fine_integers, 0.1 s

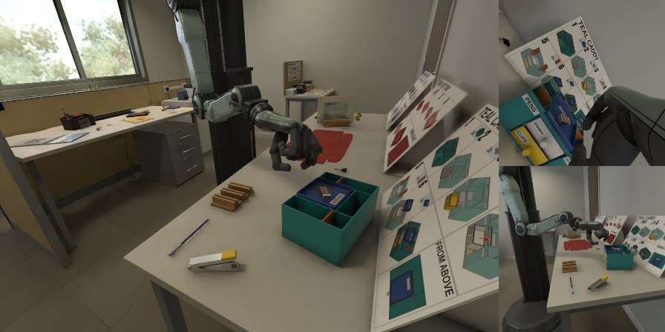R 361 570 912, 46 32 -83, 4 93 37, 14, tips 23 33 129, 23 80 131, 8 52 90, -13 48 80. Base. Camera 820 756 1154, -75 -52 -41, -55 84 -7
36123,56974,91155,1743,26309,4984,1443,2252,3256,12880,2292,8021,13078,799,5198,8950,-1327,4835,7977,0,0,0

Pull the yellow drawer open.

35978,55524,90660,4731,26741,5483,1436,2245,3278,12878,2288,7986,13057,798,5204,8967,-1329,4834,7987,0,-2,0
